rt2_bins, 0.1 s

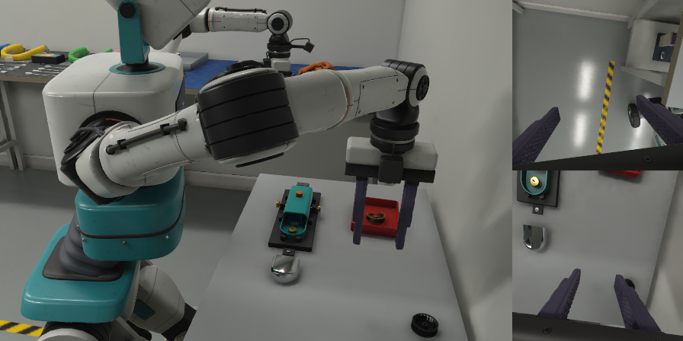R 476 -238 949, 0 1 -100, 96 -27 0, 57. L 387 454 940, 0 0 -100, 0 -100 0, 128. Base. Camera 224 -868 1373, 7 90 -43, 100 -7 1

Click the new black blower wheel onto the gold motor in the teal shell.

0 124 117 128 128 128 128 142 128 128 128 128 128 128 0 128 128 128
